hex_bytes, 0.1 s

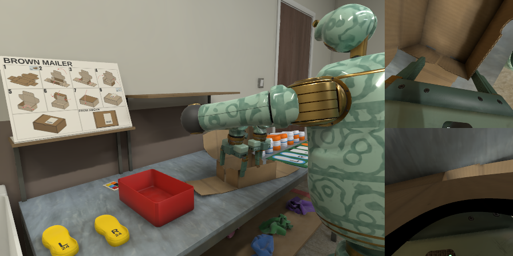R 326 375 1095, -2 100 4, 89 0 46, 2. L 164 344 936, -9 99 13, 59 16 -79, 109. Base. Camera 422, 0 17 99, 100 2 0

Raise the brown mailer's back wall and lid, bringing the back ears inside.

8028017E180A80A802FFF7FA80780480080080000B800800800
